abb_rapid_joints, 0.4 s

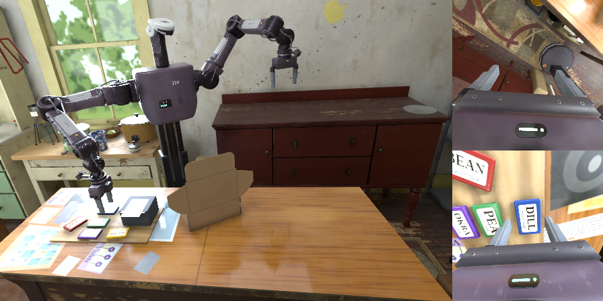R joints 94 82 -121 110 -65 -9 55, 356 -418 45, -1 -1 -100, -87 49 1, 66. L joints 2 143 -9 91 -83 54 89, 368 489 453, 0 0 -100, 0 -100 0, 110. Torso joints 864. Base. Camera 1502 -284 743, -84 33 -42, 40 92 -7
T_ROB_R: MoveAbsJ [94.5,82.1,-121.5,110.3,-65.0,-9.4,55.2], vmax, fine, tool0;
T_ROB_R: g_MoveTo 65.7;
T_ROB_L: MoveAbsJ [1.8,143.3,-8.9,91.0,-82.9,53.7,89.2], vmax, fine, tool0;
T_ROB_L: g_MoveTo 110.0;
Set_torso [864.1];
Set_base [0.0,0.0,0.0];

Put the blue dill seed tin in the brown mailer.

T_ROB_R: MoveAbsJ [91.3,80.5,-122.6,108.2,-60.4,-10.1,54.3], vmax, fine, tool0;
T_ROB_L: MoveAbsJ [2.0,143.2,-8.9,91.1,-83.0,53.7,89.1], vmax, fine, tool0;
Set_base [0.1,0.0,0.0];
